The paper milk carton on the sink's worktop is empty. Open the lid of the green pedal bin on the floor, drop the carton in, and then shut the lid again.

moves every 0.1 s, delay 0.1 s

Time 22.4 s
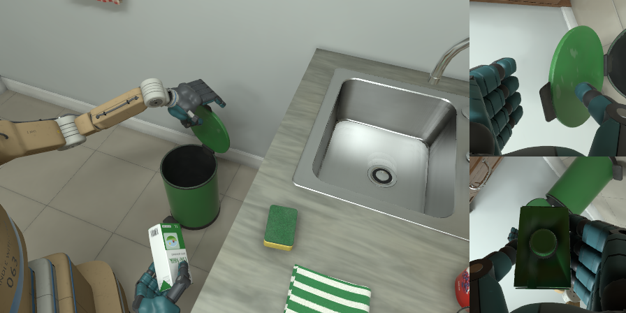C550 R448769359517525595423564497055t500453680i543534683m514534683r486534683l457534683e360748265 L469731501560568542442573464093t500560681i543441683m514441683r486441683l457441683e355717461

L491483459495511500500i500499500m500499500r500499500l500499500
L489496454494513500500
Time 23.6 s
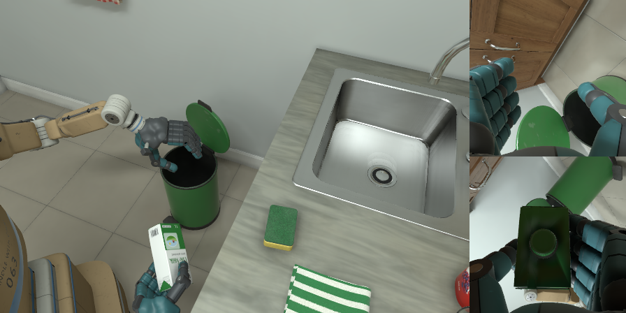C550 R448769359517525595423564497055t500453680i543534683m514534683r486534683l457534683e360748265 L450737444568572487427566481095t500562681i543441683m514441683r486441683l457441683e331722460

L479507453492513500500
L479507453492513500500
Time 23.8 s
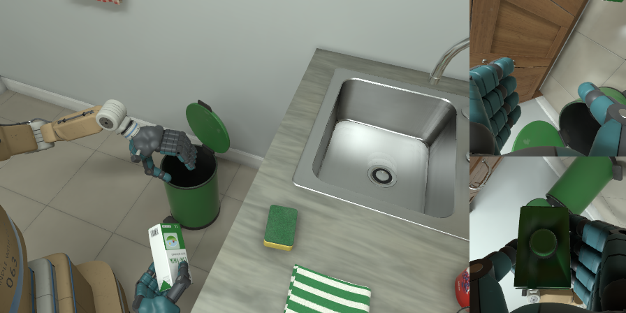C550 R448769359517525595423564497055t500453680i543534683m514534683r486534683l457534683e360748265 L445739431566571475425565486095t500562681i543441683m514441683r486441683l457441683e327724458

L478507454492514500500
L477507455491514500500
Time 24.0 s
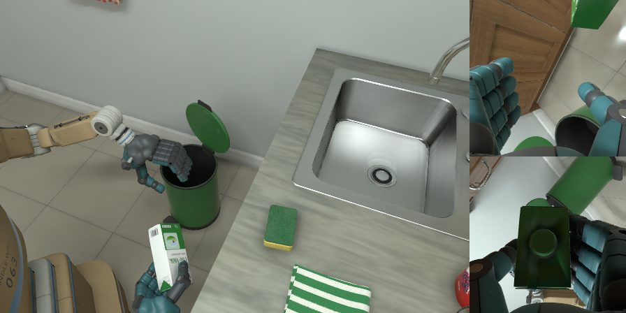C550 R448769359517525595423564497055t500453680i543534683m514534683r486534683l457534683e360748265 L441741424564570467424564489095t500562681i543441683m514441683r486441683l457441683e324727454

L476507455491513500500
L476506456492513499500
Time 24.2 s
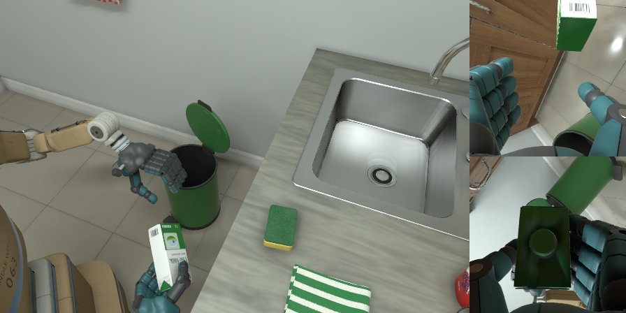C550 R448769359517525595423564497055t500453680i543534683m514534683r486534683l457534683e360748265 L435743412560566455423564493095t500562681i543441683m514441683r486441683l457441683e321730450

L478504461492512499500
L482502468493510499500
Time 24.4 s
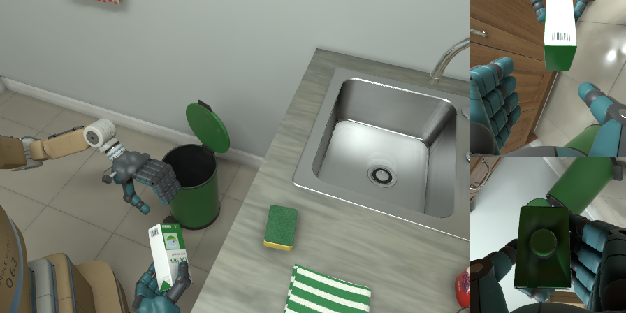C550 R448769359517525595423564497055t500453680i543534683m514534683r486534683l457534683e360748265 L430744404556563447424564496095t500562681i543441683m514441683r486441683l457441683e318733445

L489500481496506500500
hold
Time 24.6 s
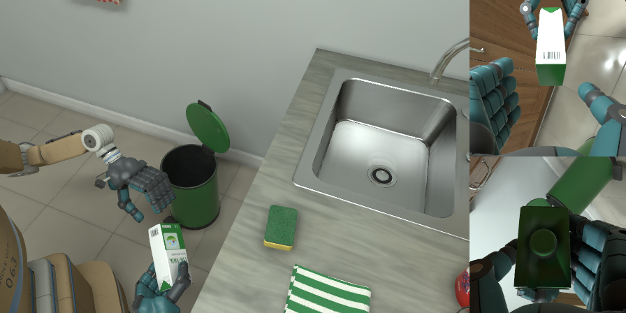C550 R448769359517525595423564497055t500453680i543534683m514534683r486534683l457534683e360748265 L428744401555562443424565497095t500562681i543441683m514441683r486441683l457441683e317735442

hold
hold
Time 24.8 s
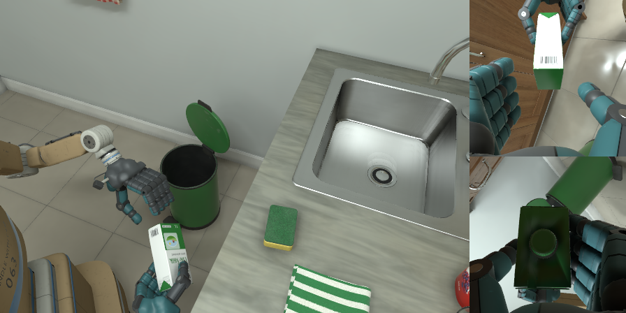C550 R448769359517525595423564497055t500453680i543534683m514534683r486534683l457534683e360748265 L428744401554562443423564497095t500562681i543441683m514441683r486441683l457441683e317735442

L509510488t500496500i500505500m500505500r500505500l500505500
L519521476499501501500
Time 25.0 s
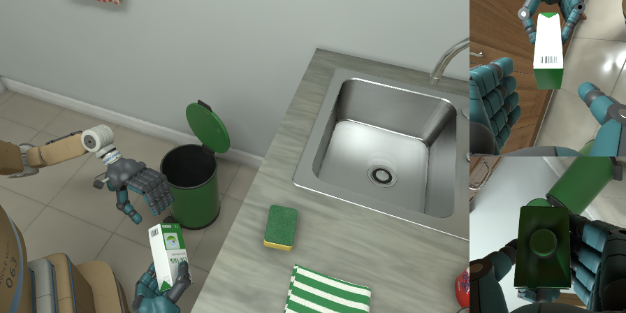C550 R448769359517525595423564497055t500453680i543534683m514534683r486534683l457534683e360748265 L430746399554562443424564497094t500561681i543441683m514441683r486441683l457441683e319738438

L524526469t500496500i500505500m500505500r500505500l500505500
L523524470t500496500i500505500m500505500r500505500l500505500
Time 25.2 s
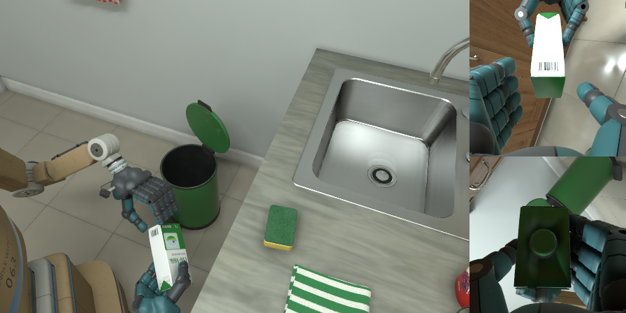C550 R448769359517525595423564497055t500453680i543534683m514534683r486534683l457534683e360748265 L436753391553561442423564497088t500559681i543445683m514445683r486445683l457445683e327747422

L519520475t500496500i500505500m500505500r500505500l500505500
L514514482t500496500i500505500m500505500r500505500l500505500
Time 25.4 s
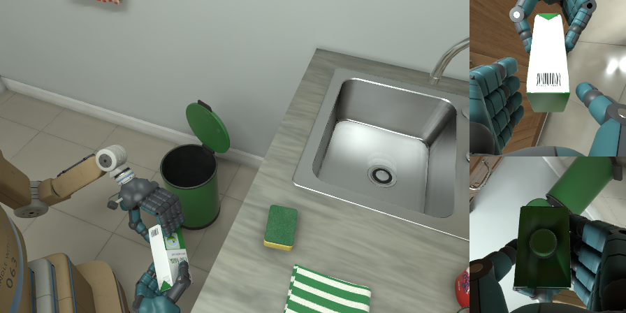C550 R448769359517525595423564497055t500453680i543534683m514534683r486534683l457534683e360748265 L440757387553562442423564497083t500557681i543449683m514449683r486449683l457449683e332750409

L508509489t500495500i500505500m500505500r500505500l500505500
L504504494i500505500m500505500r500505500l500505500
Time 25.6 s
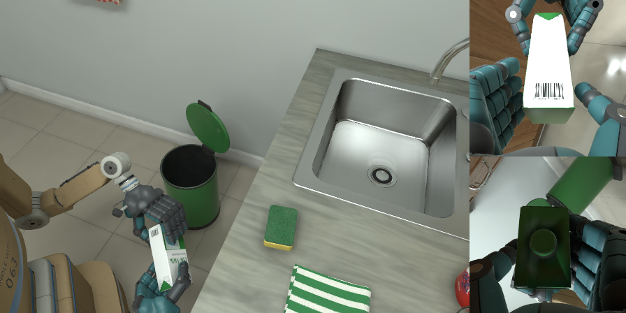C550 R448769359517525595423564497055t500453680i543534683m514534683r486534683l457534683e360748265 L442759385553562442423564497079t500555681i543451684m514451684r486451684l457451684e334751403

L502501497t500495500i500505500m500505500r500505500l500505500
Lt500495500i500505500m500505500r500505500l500505500
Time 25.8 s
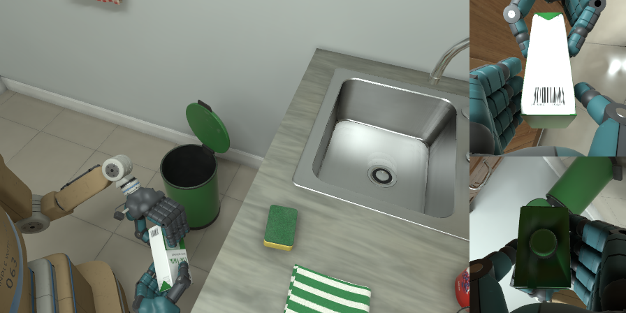C550 R448769359517525595423564497055t500453680i543534683m514534683r486534683l457534683e360748265 L442760384553562442423564497074t500553681i543453684m514453684r486453684l457453684e335751402

Lt500495500i500505500m500505500r500505500l500505500
Lt500495500i500505500m500505500r500505500l500505500
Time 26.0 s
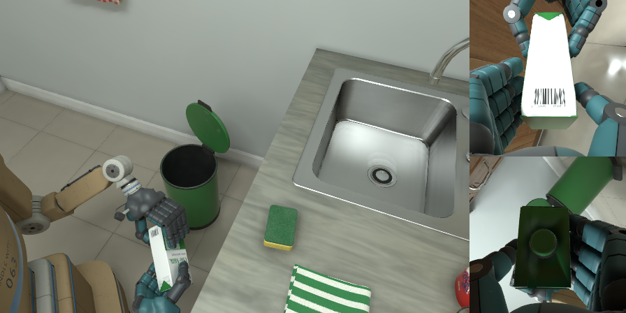C550 R448769359517525595423564497055t500453680i543534683m514534683r486534683l457534683e360748265 L442760384553562442423564497066t500550681i543458684m514458684r486458684l457458684e335751401

Lt500495500i500505500m500505500r500505500l500505500
Rl500493498 Lt500495500i500505500m500505500r500505500l500505500
Lt500495500i500505500m500505500r500505500l500505500
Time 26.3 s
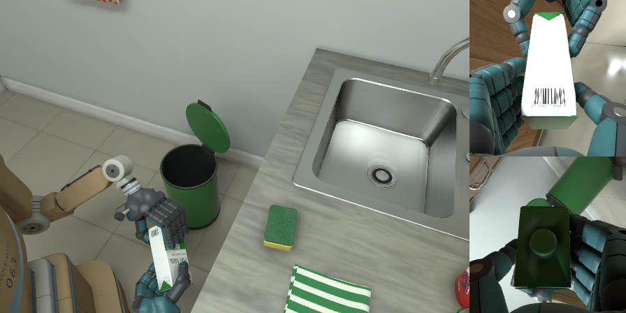C550 R448769359517525595423564497055t500453680i543534683m514534683r486534683l457534683e360748265 L442760384554562442423564497057t500546681i543463684m514463684r486463684l457463684e335751401

Lt500495500i500505500m500505500r500505500l500505500
Lt500499500i500505500m500501500r500501500l500505500
Li500505500l500505500
Li500506500l500506500
hold
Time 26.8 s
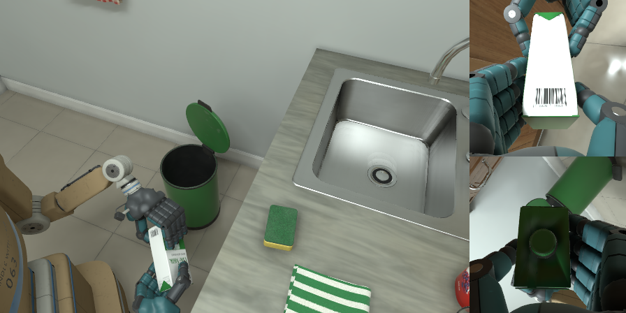C550 R448769359517525595423564496055t500453680i543534683m514534683r486534683l457534683e360748265 L442760384554562442423564497057t500547681i543464684m514464684r486464684l457464684e335751401

Rt500508499i500496499m500496499r500496499l500495498
Rt500503500i500499500m500499500r500499500l500498500 Li500506500l500506500
Rt500499500i500501500m500501500r500501500l500501500 L498498501
Rt500499500i500501500m500501500r500501500l500501500
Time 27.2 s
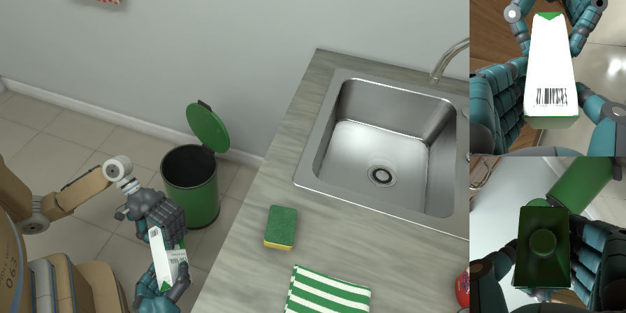C550 R448769359516525595423564497057t500452680i543535684m514535684r486535684l457535684e360748265 L442760384554562442423564497057t500547681i543464684m514464684r486464684l457464684e335751402

Rt500498500i500502500m500502500r500502500l500502500 L499499500t500499499
R499498496t500497500i500502500m500502500r500502500l500502500 Li500506499l500506499
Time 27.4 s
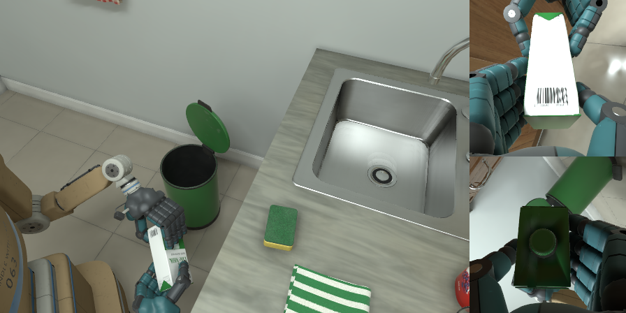C550 R448769359517525595423564497059t500451680i543536684m514536684r486536684l457536684e360748265 L442760384554562442423564497057t500548681i543464684m514464684r486464684l457464684e335751402

R498496491t500494500i500507500m500507500r500507500l500507500 L499498501t500499499i500502499l500502499
R496494482t500489500i500515500m500516500r500516500l500515500 L496495512t500495499i500503499m500503499r500503499l500503499
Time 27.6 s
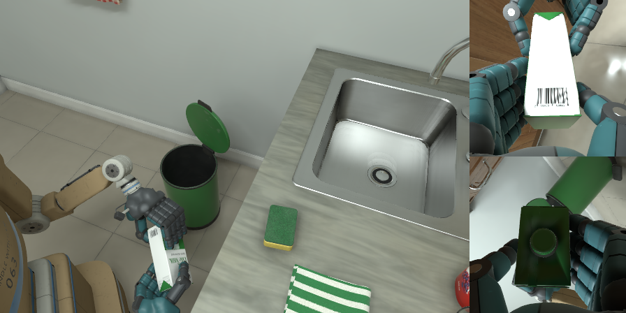C550 R448768356517525595423564497065t500449680i543540684m514540684r486540684l457540684e360748263 L442759385554562442423564496058t500548680i543465684m514465684r486465684l457465684e334751402

R495492473t500485500i500519500m500524499r500524499l500519500 L493491525t500490499i500504499m500504499r500504499l500504499
R493490467t500482500i500520500m500522500r500522500l500520500 L493490540505499500500t500487498i500506499m500505499r500505499l500506499
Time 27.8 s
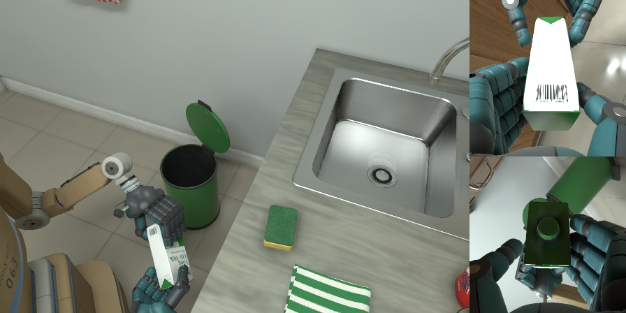C550 R447766350517525595423564497087t500441680i543554684m514554684r486554684l457554684e360746256 L440758392553563443423563497056t500547680i543465683m514465683r486465683l457465683e332750411

R493490464t500480500i500519500m500519500r500519500l500519500 L495492549510497500500m500505499r500505499
R494491469t500484500i500514500m500514500r500514500l500514500 L499495552514496499500
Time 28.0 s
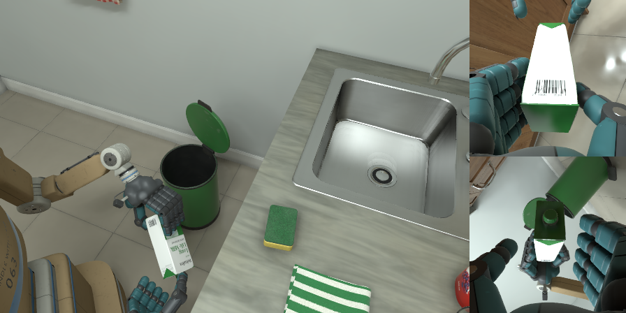C550 R445765342517525595423564496108t500430681i543565684m514565684r486565684l457565684e359743246 L440757403555567450423563501055t500546680i543465683m514465684r486465684l457465683e330746424

R496493476t500491500 L502498552516495499500
R498496487t500497500 L503498552517495499500
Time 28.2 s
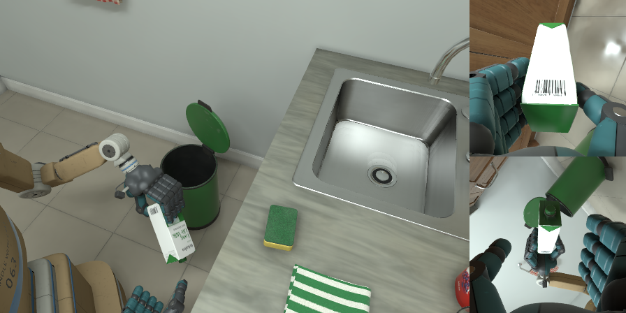C550 R445764339517525595423564496118t500426681i543569684m514569684r486569684l457569684e360739239 L440757411556571458423564505055t500546680i543465683m514465684r486465684l457465683e328742433

Rt500501500 L501497553517495499500
R499499500 L500496553516495499500
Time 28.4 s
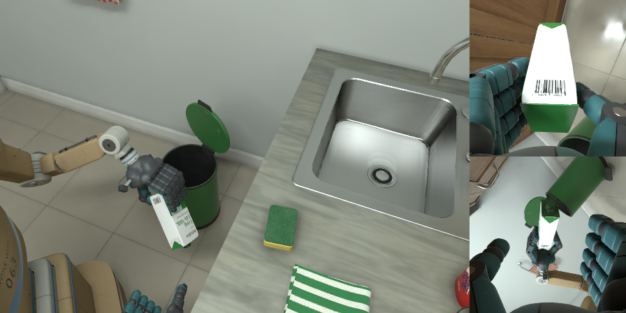C550 R444763337517525595423564497119t500425681i543570684m514570684r486570684l457570684e360738238 L441756423558575468423563510055t500546680i543465683m514465684r486465684l457465683e327737441

R499498500 L499496553515495499500
L498496553515495500500
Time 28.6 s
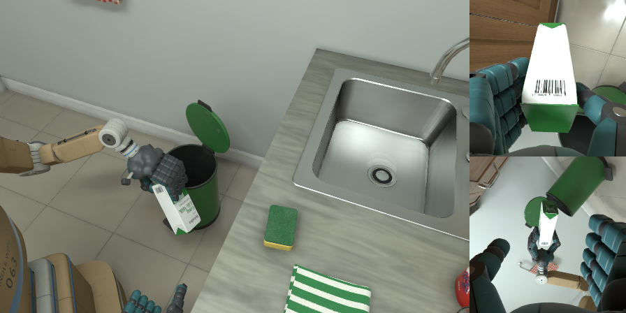C550 R444763338517525595423564497118t500426681i543570684m514570684r486570684l457570684e359738238 L441756434559578478423562514055t500546680i543465683m514465684r486465684l457465683e325732448

L498497553515495500500
L498497553515496500500
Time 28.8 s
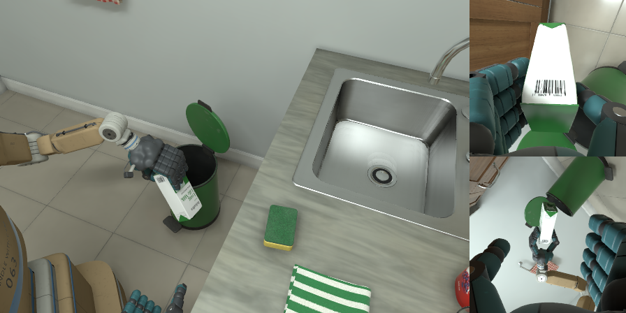C550 R444763338517525595423564497118t500426681i543570684m514570684r486570684l457570684e359738238 L441755449559580491422560519055t500546680i543465683m514465684r486465684l457465683e323727454

L497499553515496500500
L496500552515496501500
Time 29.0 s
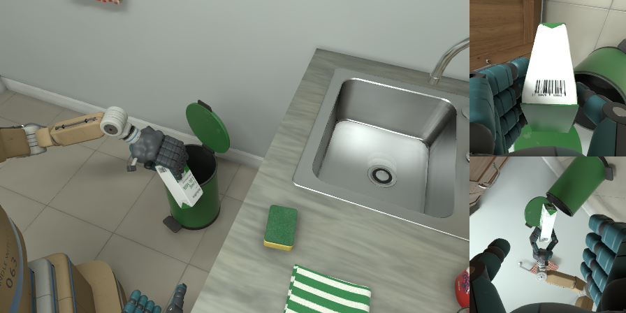C550 R444763338517525595423564497118t500426681i543570684m514570684r486570684l457570684e359738238 L440755458559581499422558523055t500546680i543465683m514465684r486465684l457465683e322723458

L496502552515496502500
L496505551514496502500
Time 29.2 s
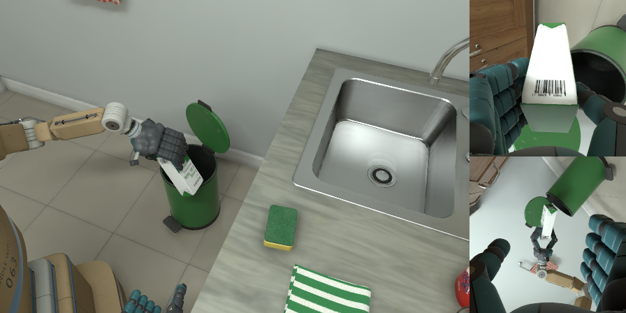C550 R444763338517525595423564497118t500426681i543570684m514570684r486570684l457570684e359738238 L440756472558581511420553527055t500546680i543465683m514465684r486465684l457465683e321720461

L495510550514496502500
L495518547514496503500
